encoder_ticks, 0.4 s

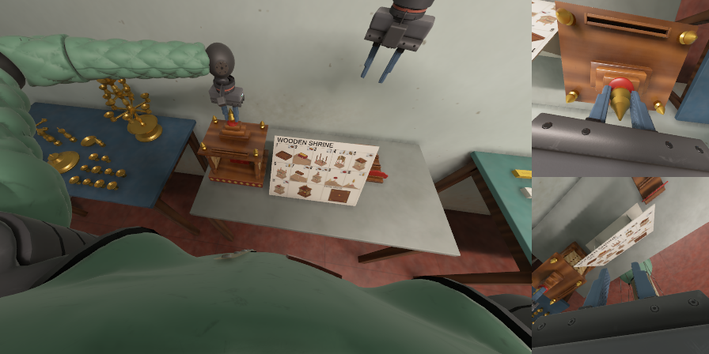R joints 111 52 -98 121 -74 91 91, 638 -195 1330, 0 0 -100, -38 -92 0, 36. L joints 91 55 -100 119 86 -81 60, 666 233 1108, 0 -1 -100, 8 100 -1, 30. Torso joints 846. Base. Head 9 59. Camera 131 11 1589, 51 8 -86, 16 -99 0
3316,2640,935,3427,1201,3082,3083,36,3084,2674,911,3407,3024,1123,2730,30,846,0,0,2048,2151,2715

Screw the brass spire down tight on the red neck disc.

3317,2640,934,3427,1201,3081,3083,36,3091,2671,902,3404,3029,1125,2168,0,847,0,0,2048,2151,2715
